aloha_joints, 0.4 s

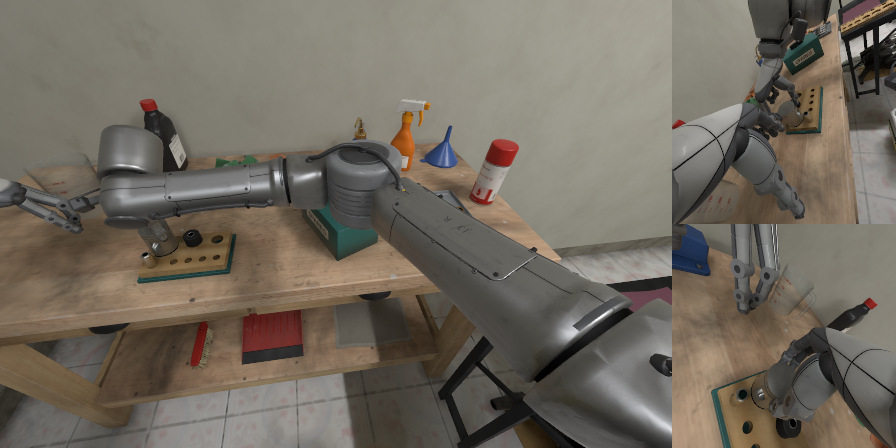R joints 92 1 -74 74 56 -66 60, 615 321 243, 0 1 -100, 79 62 0, 48, tips 13 17 134, 26 82 135, 6 81 135, -11 46 61. L joints 23 93 -9 107 117 -69 -33, 539 474 302, 0 0 -100, -58 82 -1, 104, tips 9 10 133, 25 -112 135, 6 -113 135, -11 -113 131. Torso joints 661. Base. Head -8 42. Camera 138 -7 645, 73 -10 -67, -14 -99 0
[0.407, 1.617, -0.162, 1.864, 2.037, -1.207, -0.575, 1.00, 0.009, 0.010, 0.133, 0.025, -0.112, 0.135, 0.006, -0.113, 0.135, -0.011, -0.113, 0.131, 1.607, 0.012, -1.298, 1.289, 0.978, -1.153, 1.042, 0.47, 0.013, 0.017, 0.134, 0.026, 0.082, 0.135, 0.006, 0.081, 0.135, -0.011, 0.046, 0.061, 0.661, 0.000, 0.000, 0.000, -0.138, 0.734]

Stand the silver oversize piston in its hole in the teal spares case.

[0.406, 1.617, -0.162, 1.864, 2.038, -1.207, -0.575, 1.00, 0.009, 0.010, 0.133, 0.025, -0.112, 0.135, 0.006, -0.113, 0.135, -0.011, -0.113, 0.131, 1.596, 0.009, -1.304, 1.288, 0.968, -1.147, 1.044, 0.33, 0.015, 0.041, 0.129, 0.024, 0.068, 0.132, 0.007, 0.070, 0.132, -0.011, 0.045, 0.061, 0.661, 0.000, 0.000, -0.001, -0.138, 0.733]
